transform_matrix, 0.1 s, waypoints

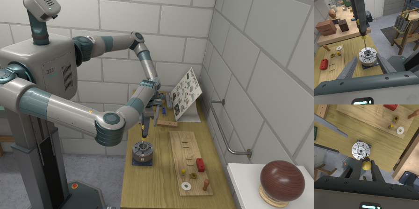R 504 148 249, 0 0 -100, 60 -80 0, 31. L 469 278 196, 17 -77 -61, -98 -22 0, 75. Camera 843 -751 1043, -25 80 -54, 93 35 8
right matrix: 0.797 0.604 -0.002 0.504 0.604 -0.797 -0.001 0.148 -0.003 0.000 -1.000 0.249; gripper: 0.031
left matrix: 0.138 -0.975 0.174 0.469 -0.599 -0.222 -0.770 0.278 0.789 0.002 -0.614 0.196; gripper: 0.075

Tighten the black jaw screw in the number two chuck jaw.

right matrix: -0.054 0.999 0.003 0.504 0.999 0.054 0.002 0.156 0.002 0.003 -1.000 0.278; gripper: 0.021
left matrix: 0.131 -0.976 0.176 0.466 -0.600 -0.219 -0.770 0.277 0.790 -0.005 -0.614 0.198
